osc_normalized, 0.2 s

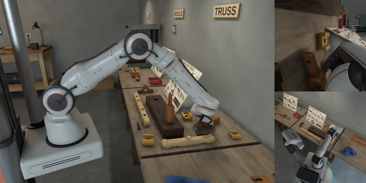R 814 -25 23, 71 2 -71, -3 100 0, 16, tips 21 40 176, 22 93 177, 9 62 94, -14 58 84, -30 58 76. Base. Camera 56 -758 592, 37 86 -36, 91 -41 -2

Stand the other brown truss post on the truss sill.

[0.000, -0.002, 0.066, 0.000, 0.000, 0.000, 0.98, 0.000, 0.000, 0.000, 0.000, 0.000, 0.000, 0.001, 0.007, -0.018, 0.000, 0.003, -0.008, -0.004, 0.007, -0.019, 0.000, 0.000, 0.000]
